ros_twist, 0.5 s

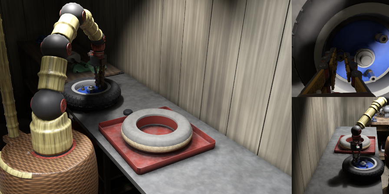R 633 354 112, 0 1 -100, -100 6 1, 16. Base. Camera -600 -960 849, 72 55 -42, 62 -78 3

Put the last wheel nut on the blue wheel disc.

twist: {linear: {x: 0.000, y: -0.001, z: 0.000}, angular: {x: 0.00, y: 0.00, z: -0.68}}
gripper: {position: 0.031}
cmd_vel: {linear: {x: 0.000, y: 0.000}, angular: {z: 0.000}}
